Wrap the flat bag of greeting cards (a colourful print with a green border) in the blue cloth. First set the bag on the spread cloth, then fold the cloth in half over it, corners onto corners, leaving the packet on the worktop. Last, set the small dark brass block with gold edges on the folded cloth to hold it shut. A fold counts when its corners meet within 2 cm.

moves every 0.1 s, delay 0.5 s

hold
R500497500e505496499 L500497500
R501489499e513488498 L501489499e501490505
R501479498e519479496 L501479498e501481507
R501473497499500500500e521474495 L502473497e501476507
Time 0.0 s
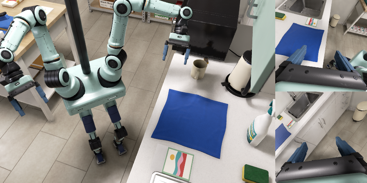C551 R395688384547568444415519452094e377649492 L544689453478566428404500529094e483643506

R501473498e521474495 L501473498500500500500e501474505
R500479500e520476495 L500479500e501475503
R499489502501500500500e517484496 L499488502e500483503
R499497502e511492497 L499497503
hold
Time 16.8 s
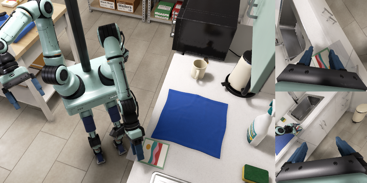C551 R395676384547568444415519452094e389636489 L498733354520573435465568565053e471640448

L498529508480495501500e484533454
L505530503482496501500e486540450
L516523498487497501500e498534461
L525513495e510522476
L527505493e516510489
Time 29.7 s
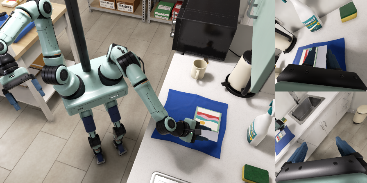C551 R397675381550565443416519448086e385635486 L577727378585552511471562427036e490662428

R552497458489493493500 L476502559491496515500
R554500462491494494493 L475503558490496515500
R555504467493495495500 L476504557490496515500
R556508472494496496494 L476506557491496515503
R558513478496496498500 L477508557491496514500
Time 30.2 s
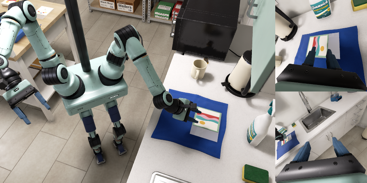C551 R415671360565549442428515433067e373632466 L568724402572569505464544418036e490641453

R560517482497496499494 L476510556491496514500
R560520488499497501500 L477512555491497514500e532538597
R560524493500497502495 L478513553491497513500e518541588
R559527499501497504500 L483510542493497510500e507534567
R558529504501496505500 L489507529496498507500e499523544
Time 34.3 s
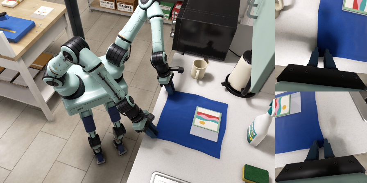C551 R520741383558578477463500407020e438647428 L547742449535592486464500407021e515648520

R501504504 L499504497
hold
R501504502501499501490 L500504499501500500490
hold
hold
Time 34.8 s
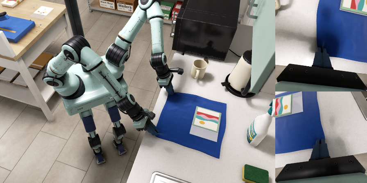C551 R521741385558578477463500407004e439647429 L546742447535592486464500407005e515646517

hold
R500501501 L500500500
R499497501 L499496500500500501500
R494490503501500503500 L493490502501500502500
R487484505502500505500 L487484505501500504500
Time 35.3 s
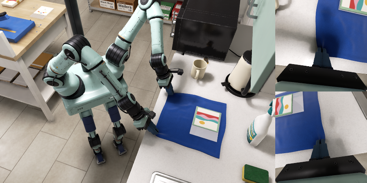C551 R522741385558578477464500407004e439647429 L546742447535593486464500407004e515646516

R478481509503500508500 L478482509502500506500
R473483511504500510500 L473483511503500508500e501513523
R476487509503500509500 L475487510503500507500
R482491507503501507500 L482491507503500506500
R490496503 L490496504
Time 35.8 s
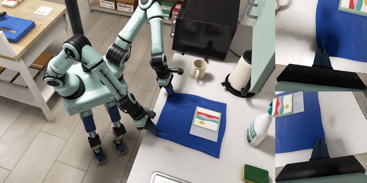C551 R520739386556580478464500407004e439645435 L544740447534593487464500407004e515648520

R496499501501500502500
R499500500
hold
R500500501
hold
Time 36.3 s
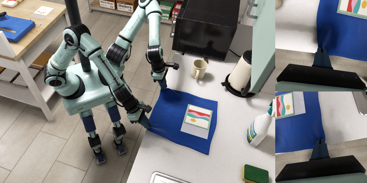C551 R511732390547587482463500407003e437642445 L535733451525596490464500407004e515652527

hold
hold
R500501501
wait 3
R505494498499500499500 L505494499499500499500
R510487496499500498500 L511486497499501498500
R518477494498501496500 L518477494499501496500
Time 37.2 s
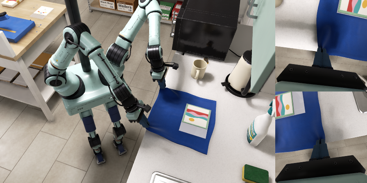C551 R510733390546587482463500407003e437642445 L534733451524597491464500407004e515652527

R524471492498502495500 L524470492498502495500e501502502
R532468489498502494500 L532468490498502495500e503501499
R538469486498502495500 L538469487498502495500e505500494
R543473483498502495500 L544473485499502495500
R547477482498501495500 L547477483499501495500
R550482482498501495500 L550482483498501496500
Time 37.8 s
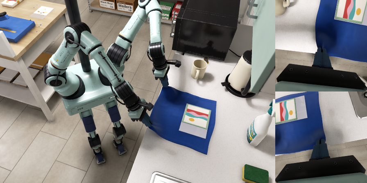C551 R516726388549585480462500407003e438643446 L540726449528595489462500407004e515652528

R551488481498501495500 L551488482498502496500
R547497483498501495500 L548497483498502495500e509497478
R542504485498501495500 L543504485498502495500e510499480
R535512488498502495500 L536512488497502495500
R531518489498502495500 L532518489497502495500
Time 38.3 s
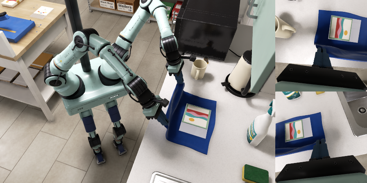C551 R535713381554580476460500408003e449651444 L559714442533593486460500408004e517650522

R527524490498502495500 L528524490498502495500
R524528491498501495500 L525528491498502496500
R520531493498501495500 L520532493498502496500
R516532495498501496500 L516534495498501497500
R512531497 L511533496
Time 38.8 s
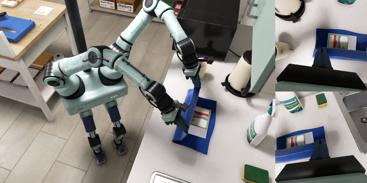C551 R554716374559576473458500409003e460667436 L578716436539590481457500410004e522649512

R508528498 L507530497499501499500
R505524498 L504525498
R503519498500500499510 L502520499500501499510
R502512499500500499504 L501512499500500499504
R501505500500501500507 L500505500500500500507
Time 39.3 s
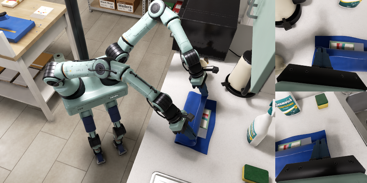C551 R563730371563571470457500410003e465679432 L588730433544587479456500410004e529655508

L500501500
R500500501500500500500
hold
R500500500500500500511 L500500500500500500510
hold
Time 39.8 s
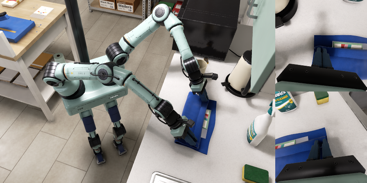C551 R564738370563571469456500410007e466684431 L589738432544587478455500411015e532658507

R501500499 L501500499
R506500497499500498500 L506500497
R511500495498500496500 L512500495
R515499494497500495500 L516499494499500499500
R516496494497500494500 L517496494
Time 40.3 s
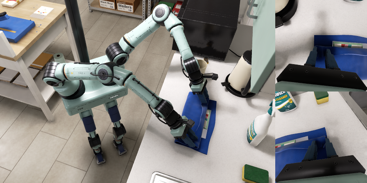C551 R564738371563571469456500410030e466684431 L589738432544587478455500411030e532659507

R511486496498500495500 L511487496
R503476498 L504476499
R491463504501500501500 L490463504
R481457508502500505500 L480457508
R477461509503500506500 L476461509
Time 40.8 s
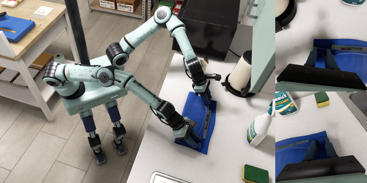C551 R569737369567567467456500410030e467689429 L594737430544587477455500411030e535662506

R479470508503500506500 L479470508501500501500
R487484504 L487483504
R495493502
hold
hold
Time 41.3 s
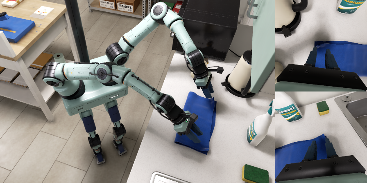C551 R565722370566568468456500410030e465679431 L590722432545586477455500411030e528654508

hold
hold
hold
R500500499
R500499499
hold
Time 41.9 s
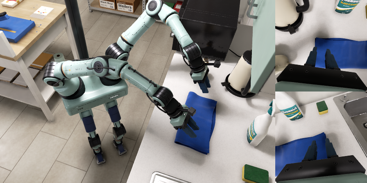C551 R562718372564571469456500410030e463675432 L587718433544587478455500411030e524651509

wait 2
R495498498500500501500 L501495505500499500500
R488496495501500502500 L503489511500498500500
R474490489502500504500 L505477522500497500500
R462487484503500505500 L507467532500495500500
R453483479503500506500 L509459539500494500500
R449483478503500507500e479473495 L509457542500494500500
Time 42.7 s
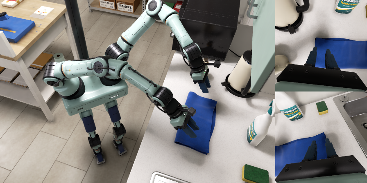C551 R562717371563571469456500410030e463674432 L587717433544587478455500411030e524651510

R448482477503500507500e479476493 L510462545500494500500
R448482477504500507500e479479491 L512470548500493500500
R449482478504500507500 L513484554500492500500
R453484479503500507500 L514496557500491500500
R464488484502500505500 L514505560500491500500
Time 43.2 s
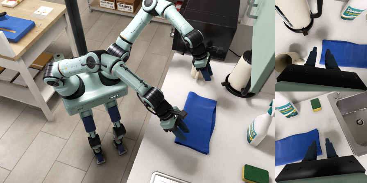C551 R545711364558577472456500410030e455663430 L590703447546587481462500408030e519650519

R476492490502500504500 L514508561500490499500
R488495495 L513512560500491499500
L513517557501491500512e492513523
L512528550501492500500
L511538544501493500514
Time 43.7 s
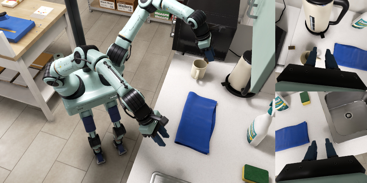C551 R523704354550583476456500410030e446655426 L596696472548587486474499404030e514653531

L509546540500494500500
L508548538500495500510
L507547537500495500500
L507545534500495500500
L506535526500496500500
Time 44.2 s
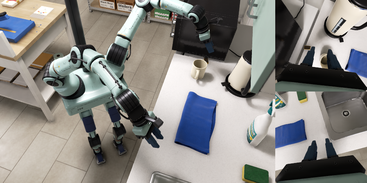C551 R520702353548585477456500410030e445654425 L602706496550587493487500401052e510659542

L504524517500497500500
L502512508
L500504503500499500503
hold
hold
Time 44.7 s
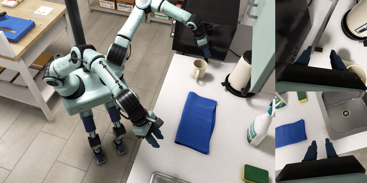C551 R520702353548585477456500410030e445654425 L605726512550587497494500400062e510667548

hold
hold
hold
hold
hold
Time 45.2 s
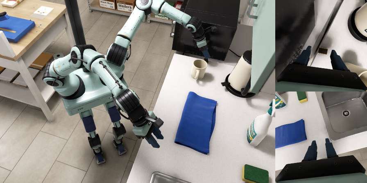C551 R520702353548585477456500410030e445654425 L606729515550587498496500400065e510668549

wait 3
L502505498
L503510496
L505518493
L507524491
L507525491
L505521495
L503515498
L501510500
hold
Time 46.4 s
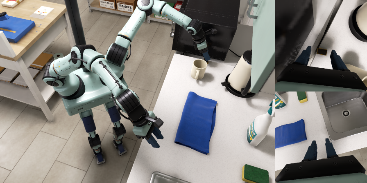C551 R520702353548585477456500410030e445654425 L607735512550587498496500400065e513670548

L500502500
hold
L500500499500500500489
hold
L500500500
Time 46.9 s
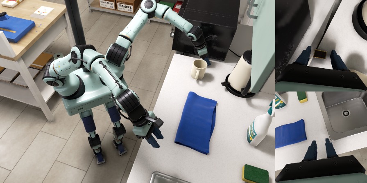C551 R520702353548585477456500410030e445654425 L609742511550587498496500400065e516672548

hold
L500500500500500500460
L500500500500500500460
L500500500500500500490
L500500500500500500490
L500500500500500500490
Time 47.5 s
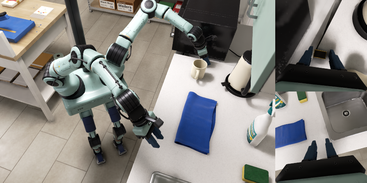C551 R520702353548585477456500410030e445654425 L609742511550587498496500400054e516672548

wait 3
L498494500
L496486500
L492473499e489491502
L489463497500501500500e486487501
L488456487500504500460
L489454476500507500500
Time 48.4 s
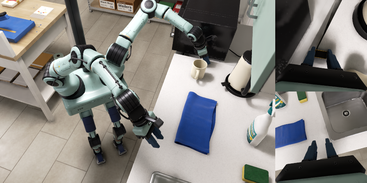C551 R520702353548585477456500410030e445654425 L609741511550587498496500400039e516672548

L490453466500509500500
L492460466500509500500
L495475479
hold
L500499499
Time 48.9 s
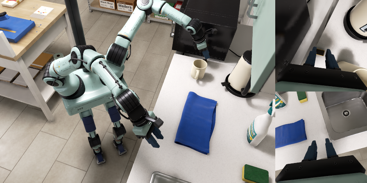C551 R520702353548585477456500410030e445654425 L604725507550586496492500400001e511666547

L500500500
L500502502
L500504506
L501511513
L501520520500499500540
